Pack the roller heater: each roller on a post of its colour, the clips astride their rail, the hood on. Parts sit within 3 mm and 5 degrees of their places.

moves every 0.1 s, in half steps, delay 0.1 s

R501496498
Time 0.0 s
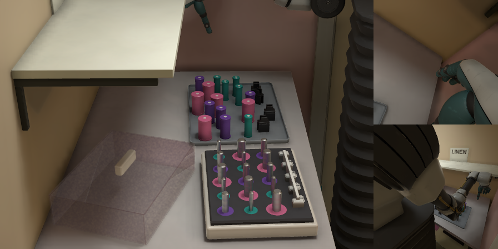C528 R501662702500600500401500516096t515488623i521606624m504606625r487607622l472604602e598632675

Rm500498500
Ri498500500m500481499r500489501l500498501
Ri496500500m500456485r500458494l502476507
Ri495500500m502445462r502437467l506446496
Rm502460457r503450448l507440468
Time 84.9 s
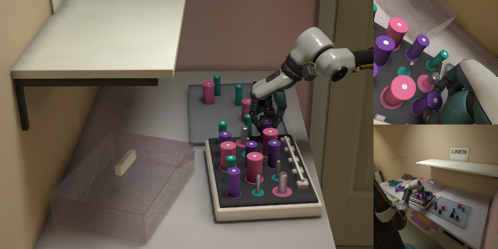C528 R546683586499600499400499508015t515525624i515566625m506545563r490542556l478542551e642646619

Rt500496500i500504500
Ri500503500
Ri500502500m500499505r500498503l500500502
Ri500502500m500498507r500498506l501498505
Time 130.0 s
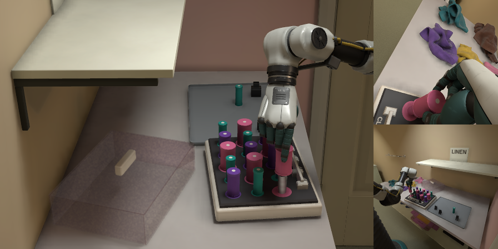C528 R549671531503600502478503402020t515523625i515570626m507545564r490542558l479541553e623638579

R503528500
R503534500
R503538500
R503536500
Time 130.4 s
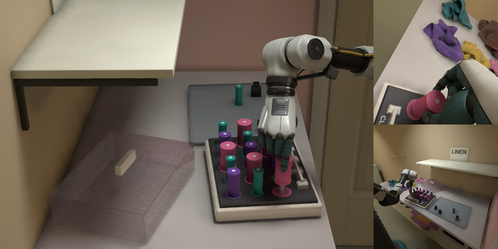C528 R549678531503600502478503402020t514523625i515570626m507545564r490542558l479541553e624639578

R503526500
R503514500t500506499i501494499
R503508500t500502500i500498500
Rt500499500i500501500
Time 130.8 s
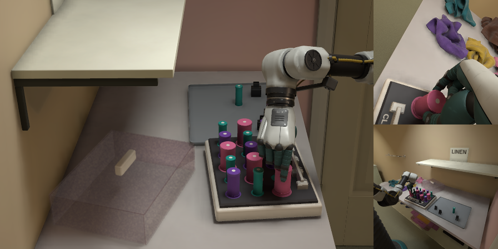C528 R549683531503600502478503402020t514523625i515571626m507545564r490542558l479541553e625640577

Rt501497500i500503500
Rt501495500i500505500
Rt501495500i500506500m500499504r500498503l500498502
Ri500503500m500499507r500499505l500499504
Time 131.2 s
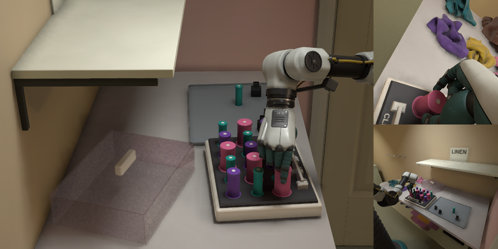C528 R549683531503600502478503402027t515518625i515576626m507544565r490542559l479540553e625640577

Rt500499500m500499507l500499503
R501492498m500500505r500500503
R501472498m500500503l500500502
R500450500t500506500i500493500m500500502r500499503l500499503
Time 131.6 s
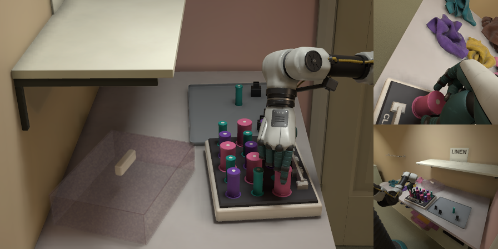C528 R549681531503600502478503402028t515517625i515577626m507544573r490541563l478539557e625639577

R502442507499504502500
R501450517500512500500t500506500i500494500
R499470536500522500500t501504499i501495499
R496484549500532500500t500502500i500498500
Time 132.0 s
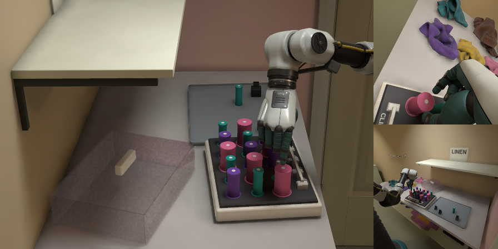C528 R548672535503600502470503405018t515524625i515569626m507543574r490540566l478539559e625638584

R495494559500538500500
R495496561500538503500i500501500
R497498563500538503500
R497498563502538501500
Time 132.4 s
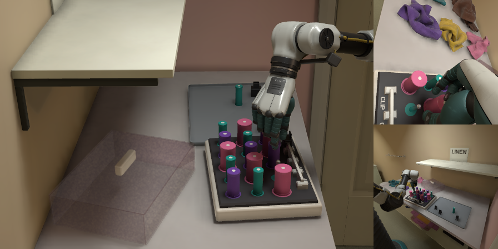C528 R547671548502600501445502417017t515524625i515569625m507543574r490540566l478539559e630634600

R494498566502538501500
R493498567500536500500
R492498572500538500500
R493496573502538501500
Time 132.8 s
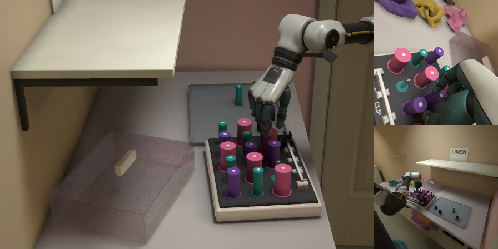C528 R546671563503600500424502435017t515524625i515569625m507544574r490540566l478539559e633626614

R494498576500538503500
R493498580500538503500
R492498584502538501500
R492498587502538501500
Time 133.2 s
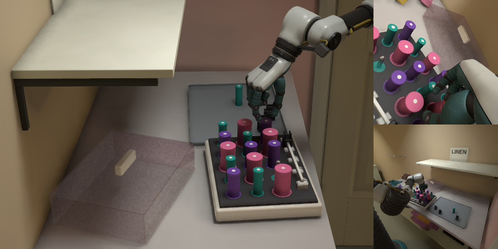C528 R544671580501600500409501458017t515524625i515569625m507544574r490540566l478539559e635613628

R490502586500536500500
R492510584500534500500
R494532576502528501500
R494548569502524501500
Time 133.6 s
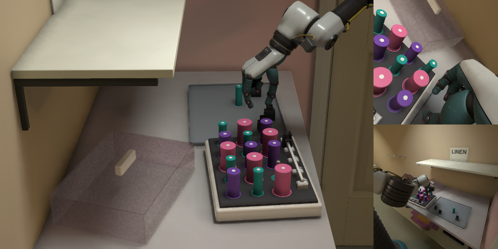C528 R542675598501600500402501481017t515524625i515569625m507544574r490540566l478539559e635601635

R493544573500524500500
R491524582502526501500
R489508593502526501500
R490500604502526501500
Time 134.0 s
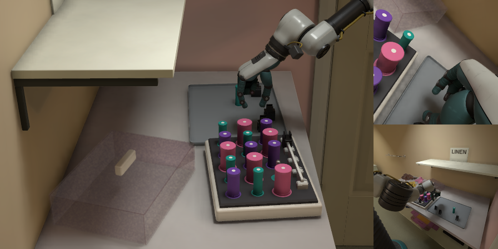C528 R540682616501600500400501499017t515524625i515569625m507544574r490540566l478539559e636602635

R491496610502524501500
R491496610502522501500
R489494609500518500500
R489494606500514500500
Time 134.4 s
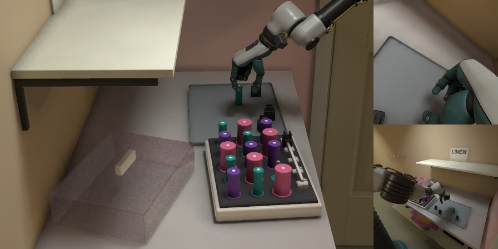C528 R537682640500600500401500515017t515524625i515569625m507544574r490540566l478539559e634596637

R490496599502510501500
R493500586502508501500
R498510558
R500520531
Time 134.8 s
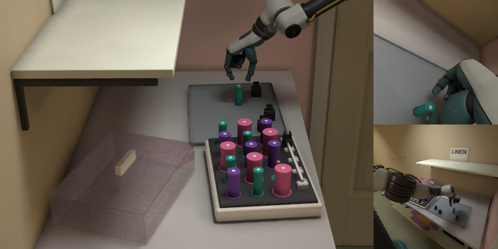C528 R535683659500600499402500521017t515524625i515569625m507544574r490540566l478539559e630600634

R501516508
hold
hold
hold
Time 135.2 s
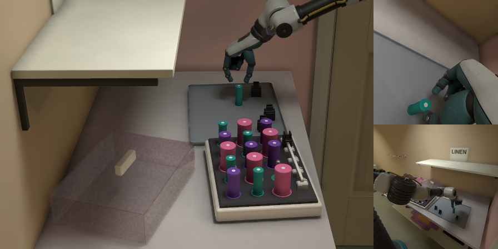C528 R535685660500600500402500521017t515524625i515569625m507544574r490540566l478539559e629604632

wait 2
R504496495
hold
R504494495
hold
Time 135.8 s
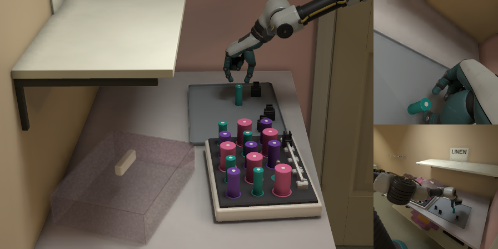C528 R535686660500600500402500521017t515524625i515569625m507544574r490540566l478539559e629603632

hold
hold
R503506497500502500500
R501518496
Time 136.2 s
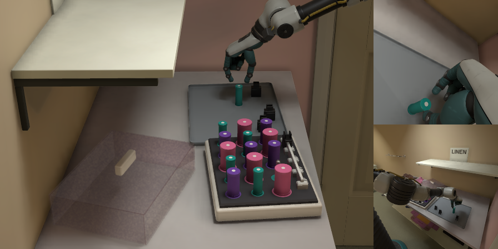C528 R535686660500600500402500521017t515524625i515569625m507544574r490540566l478539559e629604631

R502528494
R502528494t500507500i500494500
R504522495i500490500
R504512495t500506500i500495500
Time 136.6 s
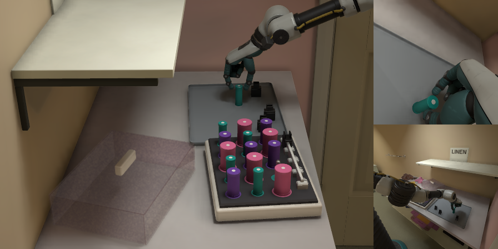C528 R535693660500600500402500522010t515529625i515564626m507544574r490540566l478539559e627610626

R504502495t500502500i500497500
Rt501507498i501495498l501501500
Rt501512496i502489496m500500497r500500497l501501498
R503492497t501515495i502486495
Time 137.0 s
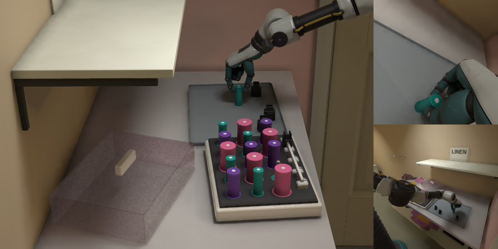C528 R535694660500600500402500522008t515531625i516563625m507544573r490540565l479539559e626611625

R501472496m500500497r500500497l501500497
R499452489m500500497r500500497
R497448466500494500500m500500497l500500498
R495454441500488500500m500500497r500500497l500500498
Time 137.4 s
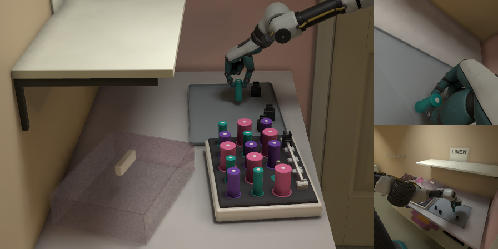C528 R534687657500600500402500520007t515531624i515562625m507544569r491540561l479539555e629605631

R491460414500482500500
R490462397500478500500m500500497r499500497l500501498
R491462390500476500500
R493460390498476499500t502514496m500500497r500501498l500501498
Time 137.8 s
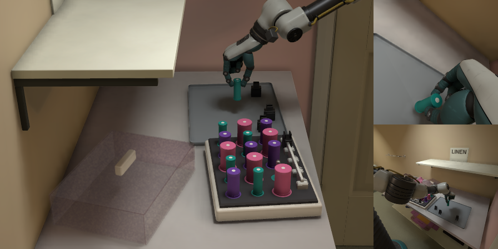C528 R532679638500600500400500505007t515531624i515562625m507544566r490540558l479540553e631599635

R498460388498476499500
R502460389500474500500m500501498r500501499l500501499
R505462389500474500500
R506460390500476500500
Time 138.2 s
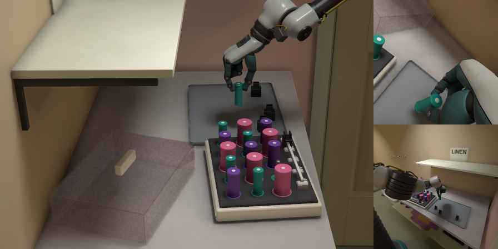C528 R532672614500600501401500487007t515531624i515562625m507545563r490541557l478541552e630596636

R509462390498476499500r500501499l500501499
R512466390498474499500
R518476389500474500500
R520488389500474500500r499501500
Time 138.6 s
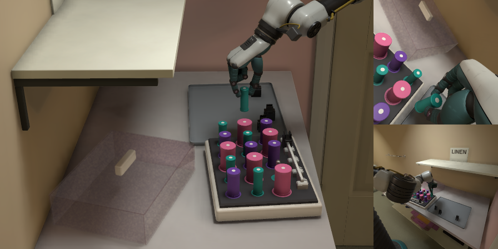C528 R534665591500600501405500469008t515531624i515562625m507545563r490542556l478542551e630604632

R523494386498474499500
R524496387498474499500
R530498387500474500500
R532500391500474500500
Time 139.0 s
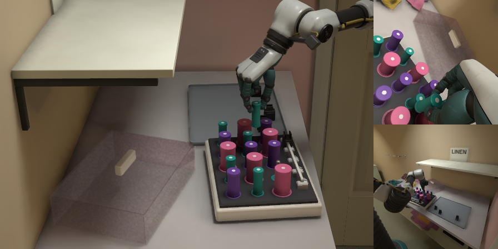C528 R539665568500600500413500451008t515531624i515562625m507545563r490543556l478542551e631624616

R534502395500476500500
R534506401500478500500
R529516422500482500500
R522524446498486499500
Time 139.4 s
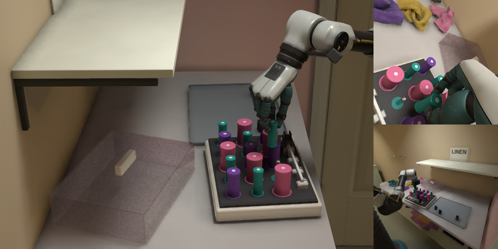C528 R546667548500600500422500438008t515531624i515562625m507545563r490543556l478542551e634638596

R512518473
R505506491
hold
hold
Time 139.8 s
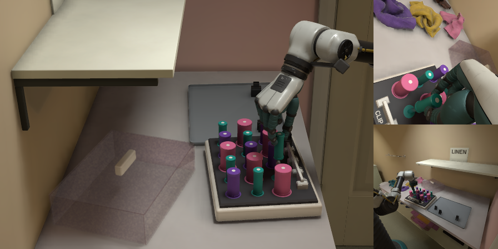C528 R547670544500600500424500436008t515531624i515562625m507545563r490543556l478542551e635640592

hold
R501498498
R500500503
hold
hold
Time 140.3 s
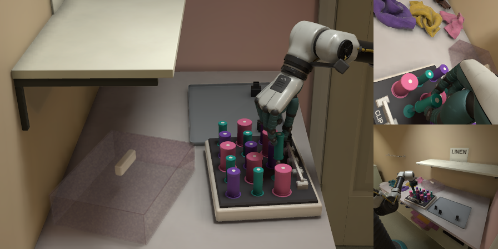C528 R547670545500600500423500436008t515531624i515562625m507545563r490543556l478542551e635640592

hold
R503500497500500503500
R503504497500500506500
R503510497
R501516498
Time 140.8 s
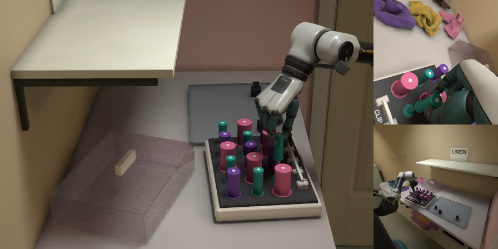C528 R547671545498600500423499436008t515531624i515562625m507545563r490543556l478542551e637640592

R501526498
R501534498
R501538498
R501536498
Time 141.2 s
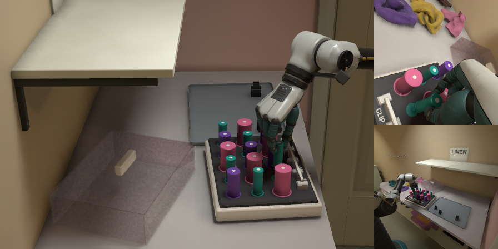C528 R547678545498600500423498436008t515531624i515562625m507545563r490543556l478542551e639642590

R501526498
R501516498t501511497i502490497
R501508498t500504499i500497499
R501502498t500499500i500501500
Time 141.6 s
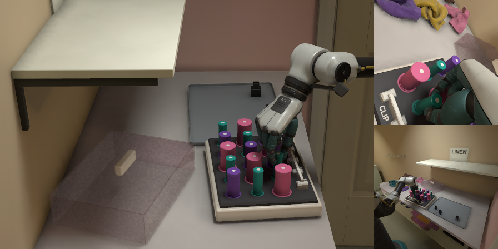C528 R547683545498600500423499436008t515531624i516563625m507545563r490543556l478542551e640642588

Rt500497500i500503500
Rt500495500i500505500
hold
Rt500497500i500502500m500499503r500499502l500498502
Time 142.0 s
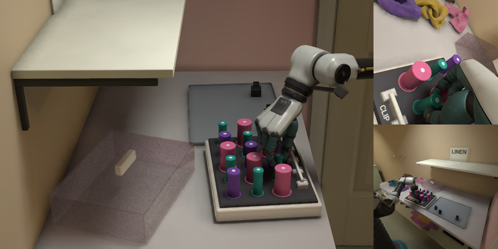C528 R547684545498600500423498436014t515527624i515567625m507545563r490543556l478542551e640642588

R501494498i500501500m500499507r500499504l500499502
R501474498t500499500m499498507r501497505l501498505
R502456504500502500500t500501500m499500508r500499508l501498507
R501456517500508500500t500506499i500495499m499500504r500500505
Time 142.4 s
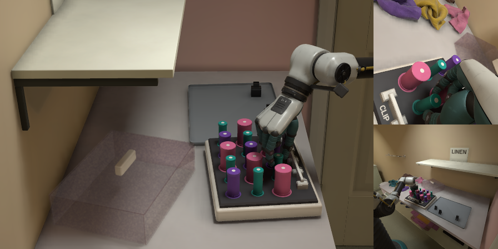C528 R547680545498600500423498436016t515525624i515569625m506543570r490540561l478540555e639642590

R502468535500516500500t500501500i500498500m500501503r500500504
R501482558500526500500t500504499i500496499m500500501r500500501
R502492575500534500500t500498500i500502500r500500501
R503498583500538500500i500501501
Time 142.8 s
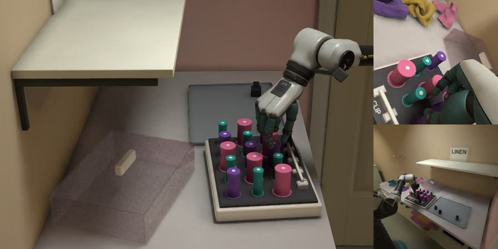C528 R547675554498600500415498448011t515529624i515566625m506543574r490540566l478539559e641637603

R503496583500538500500t500498501
R503496583500538500500
R502498585500540500500
R502498585500540500500
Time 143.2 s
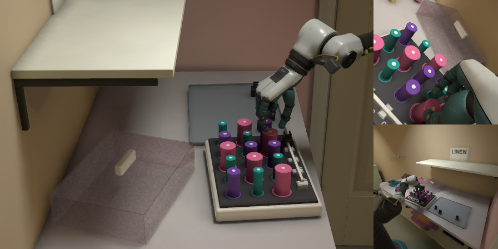C528 R548675573498600500404498473014t515527625i515568626m506543574r490540566l478539559e643626619

R502498585500538500500
R501500582500538500500
R501502582500538500500
R501506582500538500500
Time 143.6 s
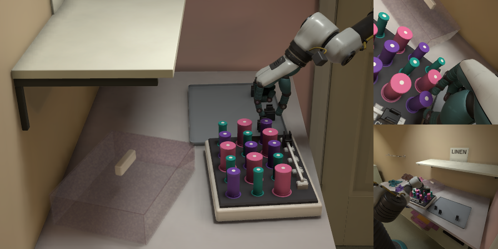C528 R548676591499600500400499501014t515527625i515568626m506543574r490540566l478539559e642611632

R501510582501538498500
R501512582501540498500
R502512585500540500500
R503510583500538500500
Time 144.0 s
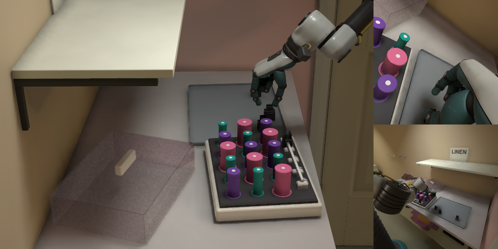C528 R548678609499600500404499529014t515527625i515568626m506543574r490540566l478539559e640600638

R503510583500538500500
R501510582500538500500
R503510583500538500500
R503510583501538498500
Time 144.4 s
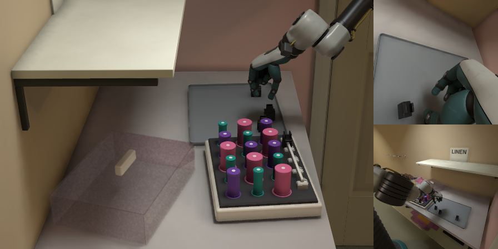C528 R549681627499600500416500554014t515527625i515568626m506543574r490540566l478539559e638595639

R503510583501538498500
R503510583502538501500
R503510583502538501500
R501510582500538500500
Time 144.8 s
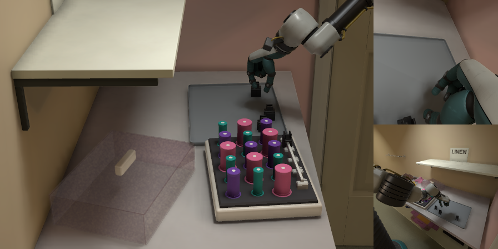C528 R549684646499600500435499576014t515527625i515568626m506543574r490540566l478539559e638599637

R501510582500538500500
R503510583501538498500
R504510579501536498500
R503510568502532501500
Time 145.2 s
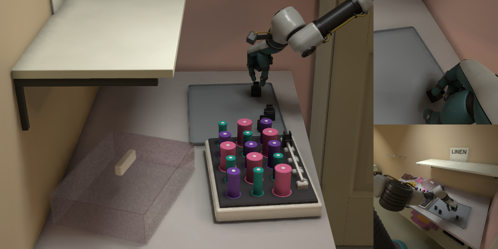C528 R549687664500600499458500591014t515527625i515568626m506543574r490540566l478539559e634608631

R503508552502526501500
R504502527503514500500
hold
hold
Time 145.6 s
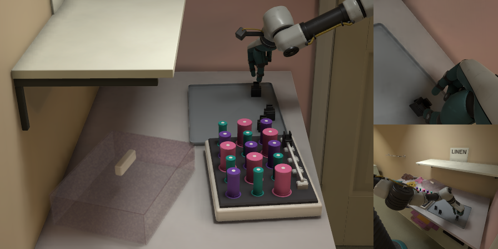C528 R549690674500600500472500596014t515527625i515568626m506543574r490540566l478539559e630612627

R503494497500500500500
hold
hold
hold
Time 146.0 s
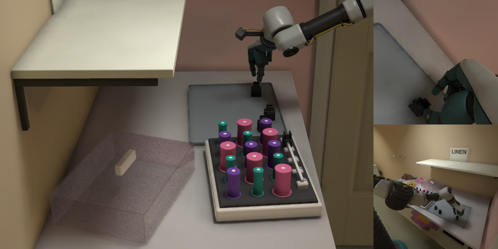C528 R549689674500600500472500596014t515527625i515568626m506543574r490540566l478539559e630612627

hold
R500494497
hold
R501494496
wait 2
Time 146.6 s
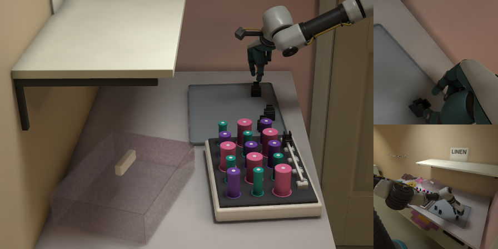C528 R549689674500600500472500596014t515527625i515568626m506543574r490540566l478539559e630612627

hold
R503508497
R504520498
R504522495
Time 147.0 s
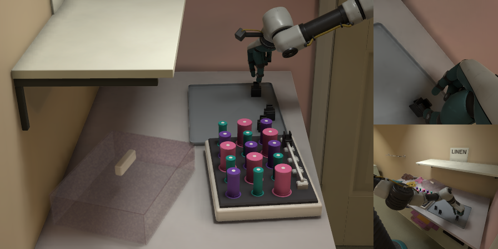C528 R549692674500600500472500596014t515527625i515568626m506543574r490540566l478539559e630614625

R503516497t500506500i500493500
R503512497
R503508497t500506500i500493500
hold
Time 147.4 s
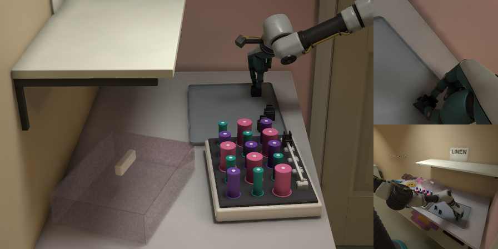C528 R549695674500600500472500596006t515531625i515562626m506543574r490540566l478539559e628617621

R503498497t501504498i501494498r500500499
Rt501508497i502490496m500500497r500500497l501501498
R501494496t501512496i502487495
R501474496m500500497r500500497l501500497
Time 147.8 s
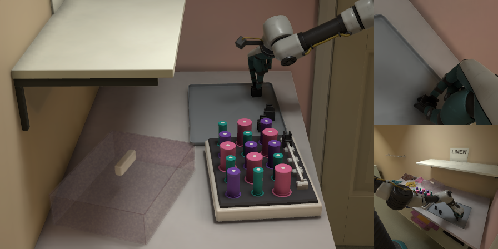C528 R549696673500600500472500596005t515532624i516560625m506543572r490540564l479540558e628617621

R502456491i501490497m500500497r500500497l500500498
R505458470500498500500m500500497l500500498
R507472445500496500500m500500497r500500497l500500498
R509486418500494500500
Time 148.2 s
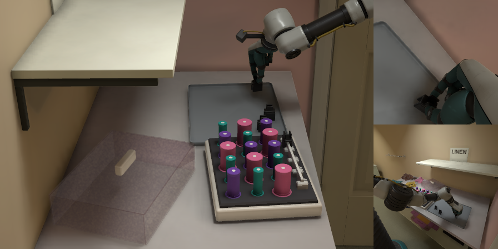C528 R550689668500600500471500596005t515532624i516560625m506544569r490540561l479540555e633611629

R509492400500492500500m500500497r500501497l500501498
R508486397500490500500
R507476411498488499500m500500497r500501498l500501498
R506464421498486499500
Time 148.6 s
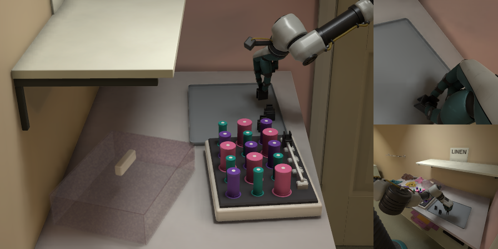C528 R552686648499600500464499593005t515532624i516560625m506544566r490541558l478541553e638610631

R506460421498484499500m500501498r500501498l500501498
R505472410500480500500
R507488396500476500500
R507496386498472499500
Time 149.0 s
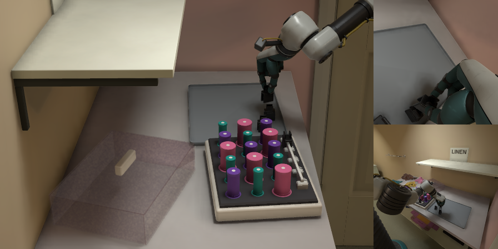C528 R553681629499600500451499587005t515532624i516560625m506545564r490542556l478542551e640610632

R509498387498468499500
R508498389500464500500
R508494391500464500500
R506476406500466500500
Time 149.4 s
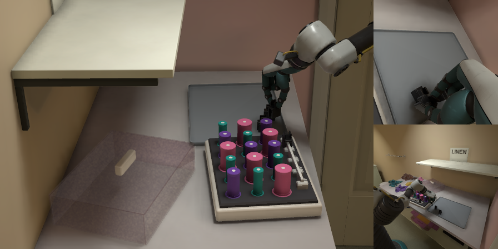C528 R555681606500600500431500573005t515532624i516560625m506545564r490542556l478542551e646625621

R506456421500470500500
R505446429500470500500
R505448429500470500500
R506466424498466499500
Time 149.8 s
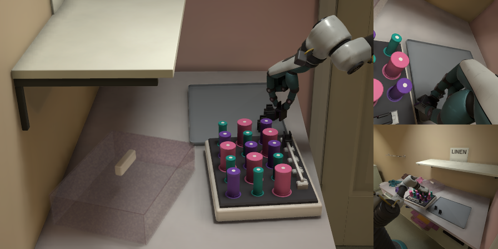C528 R556671590499600501417499556005t515532624i516560625m506545564r490542556l478542551e647630616

R506484419498462499500
R506500419500462500500
R505508420500462500500
R505518426500462500500
